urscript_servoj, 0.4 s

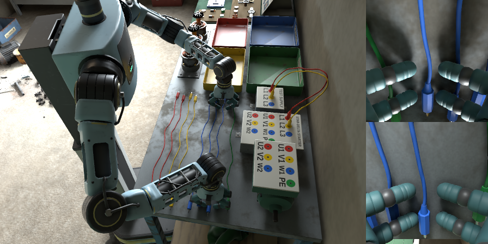R joints -12 58 -18 114 48 -79 46, 327 -335 -7, -1 0 -100, 96 -28 -1, 20, tips 19 -18 109, 19 17 109, -19 18 109, -19 -18 109. L joints 42 27 -68 86 48 -84 38, 445 106 -8, 0 0 -100, -96 27 0, 20, tips 19 18 109, 19 -18 109, -19 -18 109, -19 18 109. Torso joints 782. Base. Camera 284 -753 894, -2 66 -75, 99 -7 -9
servoj([-0.2181, 1.0079, -0.3070, 1.9900, 0.8323, -1.3740, 0.8048]) # right
rq_move(210) # right
set_thumb([0.019, -0.018, 0.109]) # right
set_index([0.019, 0.017, 0.109]) # right
set_middle([-0.019, 0.018, 0.109]) # right
set_ring([-0.019, -0.018, 0.109]) # right
servoj([0.7275, 0.4651, -1.1947, 1.5061, 0.8416, -1.4590, 0.6638]) # left
rq_move(209) # left
set_thumb([0.019, 0.018, 0.109]) # left
set_index([0.019, -0.018, 0.109]) # left
set_middle([-0.019, -0.018, 0.109]) # left
set_ring([-0.019, 0.018, 0.109]) # left
set_torso([0.782])
set_base([0.000, 0.000, 0.0000])

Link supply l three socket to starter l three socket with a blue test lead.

servoj([-0.2208, 1.0064, -0.3084, 1.9871, 0.8289, -1.3682, 0.8044]) # right
rq_move(236) # right
set_thumb([0.019, -0.012, 0.109]) # right
set_index([0.019, 0.012, 0.109]) # right
set_middle([-0.019, 0.013, 0.109]) # right
set_ring([-0.019, -0.014, 0.109]) # right
servoj([0.7272, 0.4639, -1.1956, 1.5023, 0.8402, -1.4572, 0.6625]) # left
rq_move(231) # left
set_thumb([0.019, 0.013, 0.109]) # left
set_index([0.019, -0.013, 0.109]) # left
set_middle([-0.019, -0.013, 0.109]) # left
set_ring([-0.019, 0.013, 0.109]) # left
